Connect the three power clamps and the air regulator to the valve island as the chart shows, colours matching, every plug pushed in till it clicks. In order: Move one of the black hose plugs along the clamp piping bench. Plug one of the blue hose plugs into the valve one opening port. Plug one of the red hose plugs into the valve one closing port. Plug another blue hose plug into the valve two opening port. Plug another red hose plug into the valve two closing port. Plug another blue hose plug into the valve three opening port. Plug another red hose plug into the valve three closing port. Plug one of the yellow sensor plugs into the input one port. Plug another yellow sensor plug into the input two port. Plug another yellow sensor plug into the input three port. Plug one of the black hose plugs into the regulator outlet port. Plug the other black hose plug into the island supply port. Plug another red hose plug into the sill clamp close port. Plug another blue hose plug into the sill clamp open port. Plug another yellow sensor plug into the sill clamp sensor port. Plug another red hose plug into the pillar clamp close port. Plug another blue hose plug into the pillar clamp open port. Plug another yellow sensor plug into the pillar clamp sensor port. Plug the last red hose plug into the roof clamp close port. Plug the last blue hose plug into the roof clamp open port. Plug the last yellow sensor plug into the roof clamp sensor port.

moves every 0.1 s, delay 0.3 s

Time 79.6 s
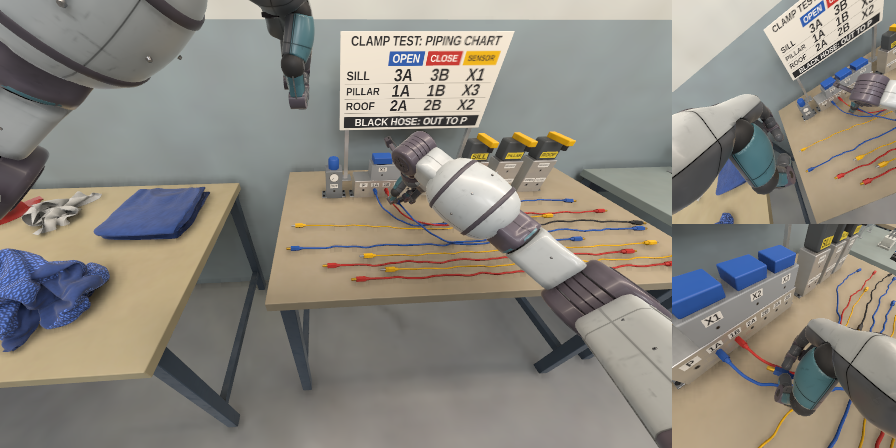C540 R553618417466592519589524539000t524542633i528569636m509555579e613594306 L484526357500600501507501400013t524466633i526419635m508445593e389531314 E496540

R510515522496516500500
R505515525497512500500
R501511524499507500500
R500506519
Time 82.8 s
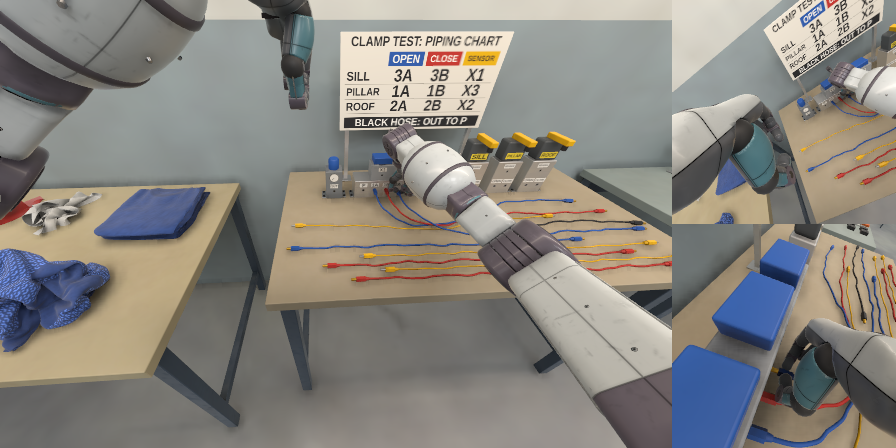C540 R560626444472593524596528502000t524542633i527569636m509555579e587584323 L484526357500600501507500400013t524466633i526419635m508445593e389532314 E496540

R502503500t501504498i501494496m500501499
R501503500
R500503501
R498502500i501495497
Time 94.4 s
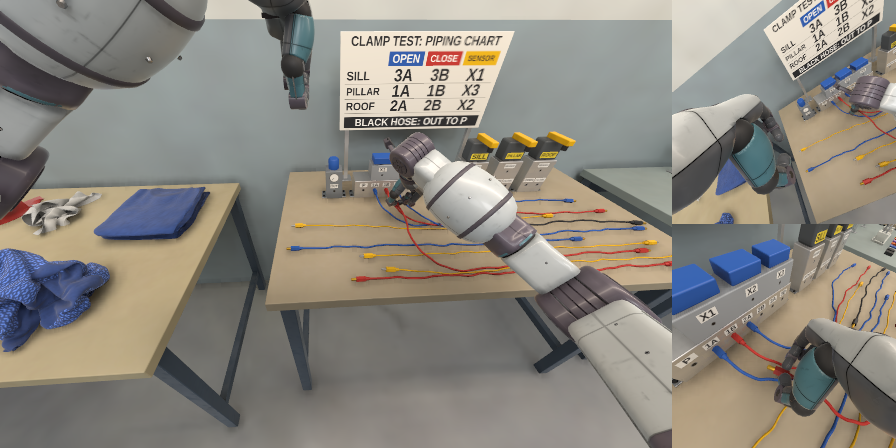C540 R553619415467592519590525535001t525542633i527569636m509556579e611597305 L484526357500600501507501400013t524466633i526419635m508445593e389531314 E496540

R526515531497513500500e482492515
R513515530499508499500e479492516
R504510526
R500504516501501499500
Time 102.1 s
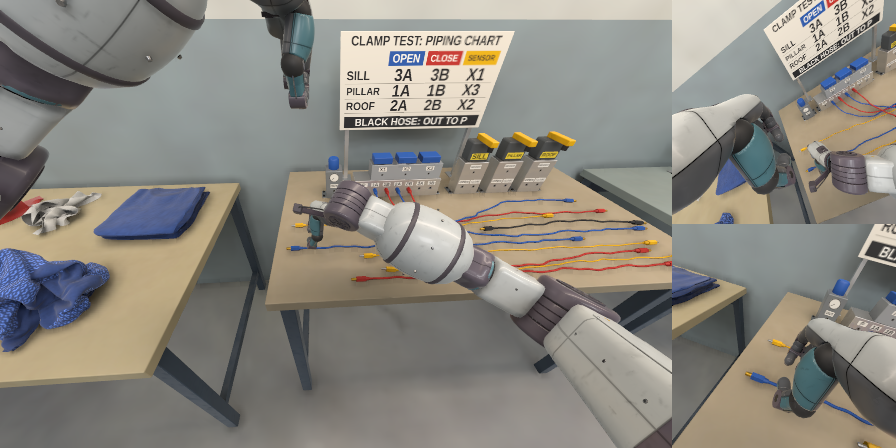C540 R478623378466594501493497600013t524535633i526582636m508554593e602604306 L484526357500600500507500400013t524466633i526419635m508445593e389531314 E496540

hold
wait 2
R492503498
R485508496500501500500
R482515495500502500500
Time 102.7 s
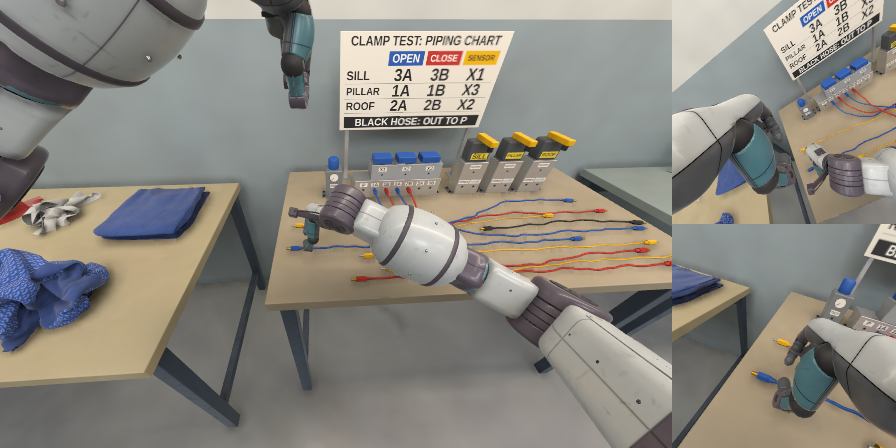C540 R476624378466594500492497600013t524535633i526582636m508554593e600605306 L484526357500600501507500400013t524466633i526419635m508445593e389531314 E496540

R486520496
R491520497
R497515499
R499508500
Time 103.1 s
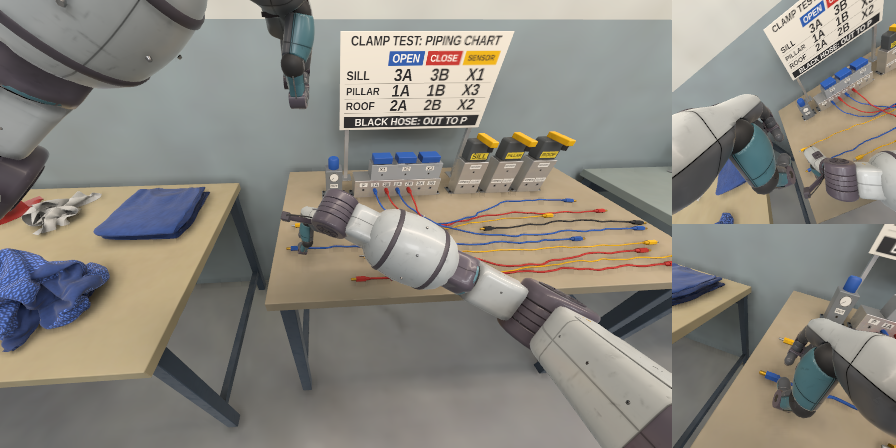C540 R472627377466594501494497600013t524535633i526582636m508554593e596608306 L484526357500600500507500400013t524466633i526419635m508445593e389531314 E496540

R500503500
hold
hold
Rt500503500i501496500
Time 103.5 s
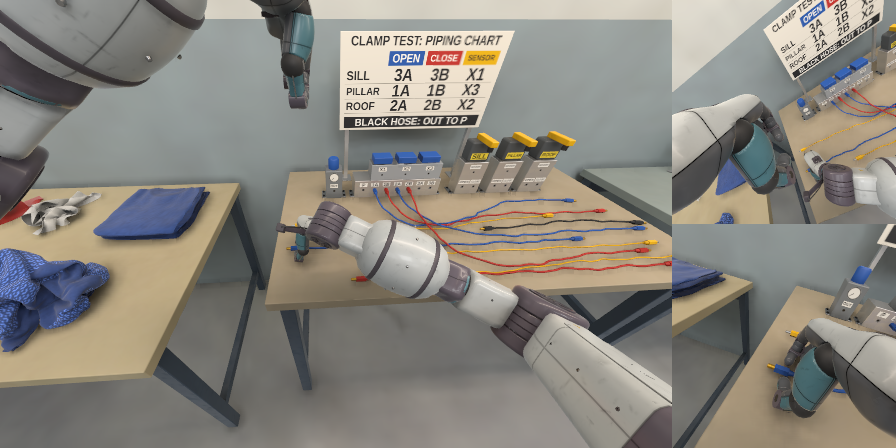C540 R469634376465594501494497600013t524535633i526582636m508554593e594611305 L484526357500600500507500400013t524466633i526419635m508445593e389531314 E496540

Rt500504500i501495500
Ri501494500
Ri500495500
Rt499502500i500495500
Ri500495500
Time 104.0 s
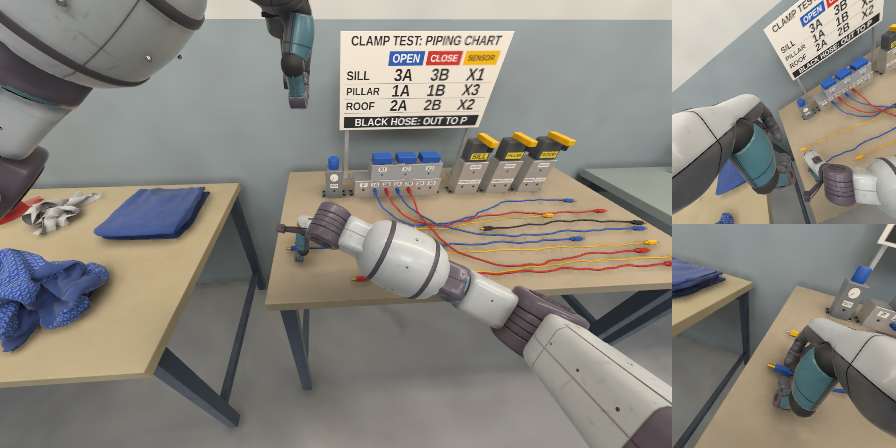C540 R469634376465594501494497600009t525537633i526579636m508554593e594611305 L484526357500600501507500400013t524466633i526419635m508445593e389531314 E496540

Rt500503500i501494500
Rt500504500i500497500
Rt500501499i500498498
Rt500502498i500497497m500500498
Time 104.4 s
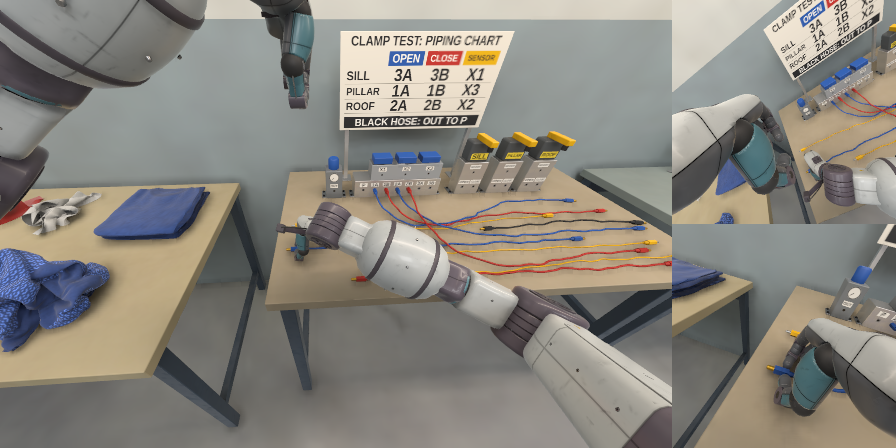C540 R469634376465594501494497600003t524540633i527573636m508554593e594611305 L484526357500600500507500400013t524466633i526419635m508445593e389531314 E496540

R501497501500501500500m500500496e502496502
R503489503t501504499i501496499
R509481509500503500500m500500496
R518477516499507501500t500504499m500500496
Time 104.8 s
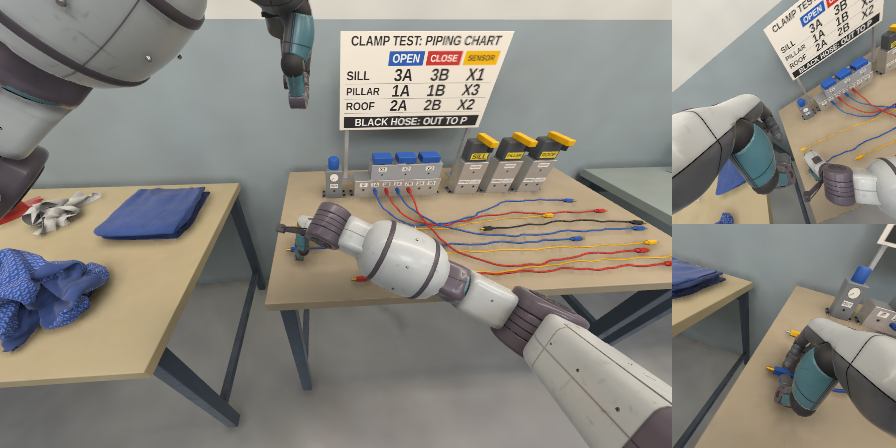C540 R469634376465594501494497600002t524540633i527571635m508554592e594611305 L484526357500600501507500400013t524466633i526419635m508445593e389531314 E496540

R528478524498511501500i500497499m500500496
R536482529496514501500i500496499m500500496e511487503
R541486532496516501500m500500496e511488503
R543488532496517502500i501496498e511490501
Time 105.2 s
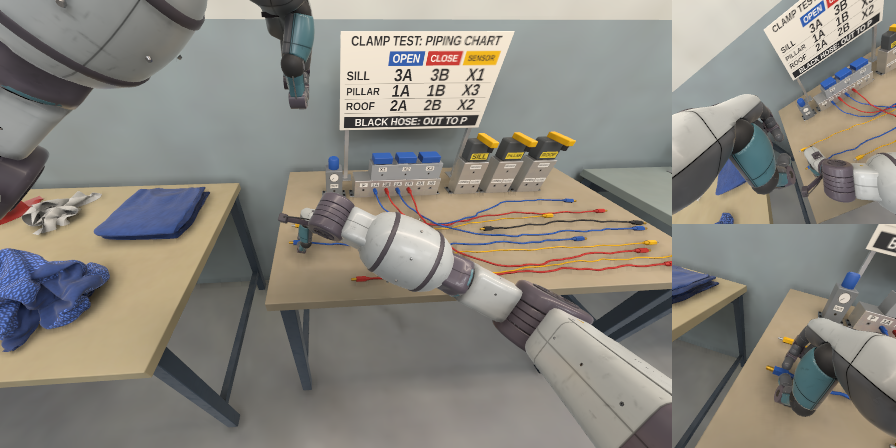C540 R473627380465594503499497600000t525541633i528570635m508554587e596608306 L484526357500600501507500400013t524466633i526419635m508445593e389531314 E496540

R543493529496518502500t500504499m500501498e509494500
R543493528496519501500m500501498e508494500
R542496524496519501500e507495500
R542496522497519501500i501495497e507495499
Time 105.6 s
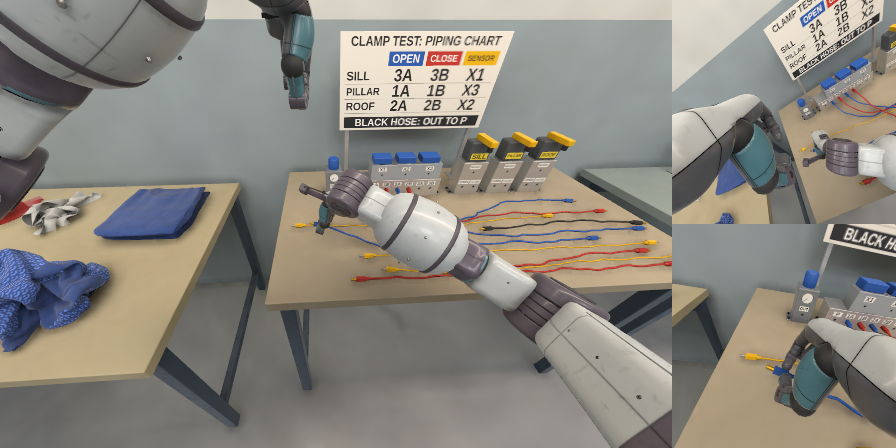C540 R489621392463593505521503598000t524542633i527570636m508554582e600604307 L484526357500600500507500400013t524466633i526419635m508445593e389532314 E496540

R543497519496518501500t501505498m500500499e507495499
R543497517496518501500t501506497i501494496e507495499
R543498515496519501500t501507497i501493496m500501499e506496499
R543498514496519501500t500508497e506496499
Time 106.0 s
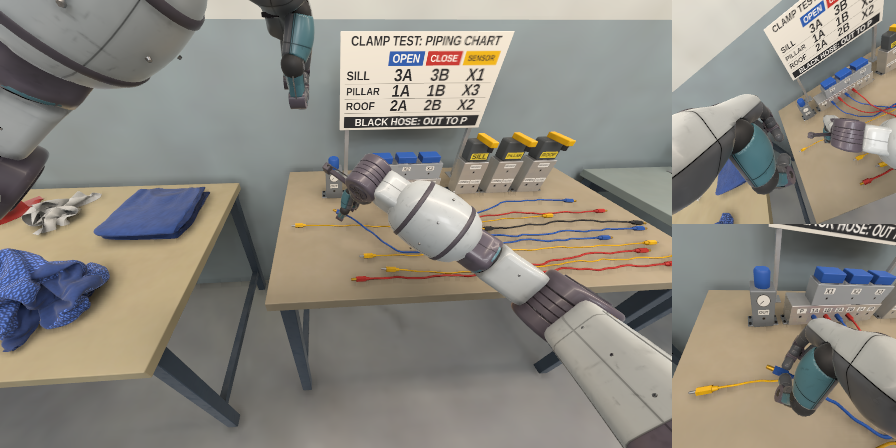C540 R507619403463592510546510588000t524542633i527570636m508555580e603602307 L484526357500600501507500400013t524466633i526419635m508445593e389531313 E496540

R543499512496518501500e507496499
R544499511496518501500t500506497m500500499e507496499
R545500510496519501500t500507497e507496499
R546500509496519501500t500506497e507495499
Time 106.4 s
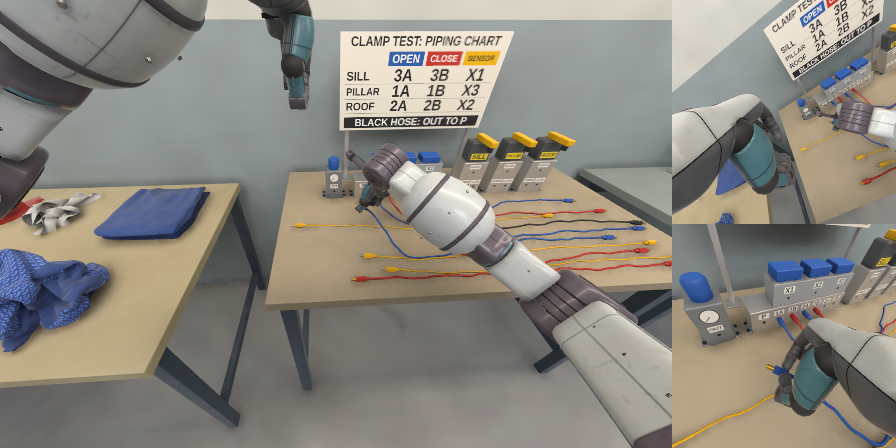C540 R525618409463592514567516572001t525542633i527570636m508556579e606600306 L484526357500600501507501400013t524466633i526419635m508445593e389532314 E496540

R547501508496518501500t500507497e507495498
R549501508496518501500e507495498
R551503509496518501500t500506497e507495499
R551504510496518501500t500507497e506494500
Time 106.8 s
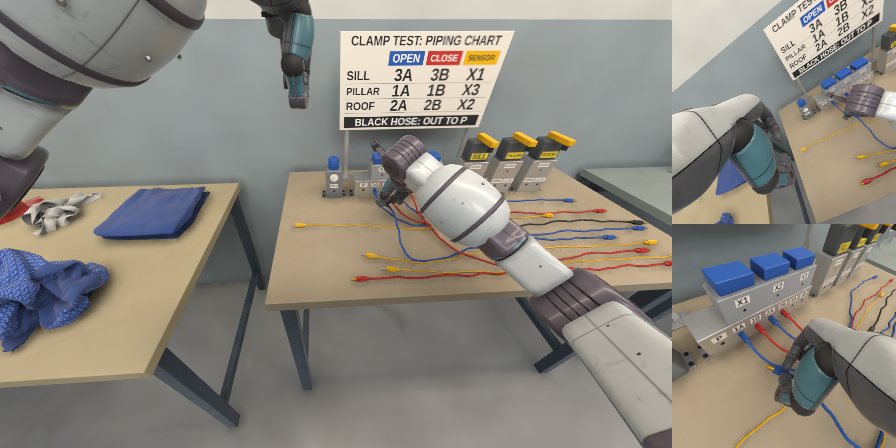C540 R544618414465592518583522551000t525542633i527570636m508556578e610598305 L484526357500600500507500400013t524466633i526419635m508445593e389531314 E496540

R550506513496517501500e504493501
R549509516496516500500e501493503
R542513520497514500500e495494507
R530515525498510500500e488493512
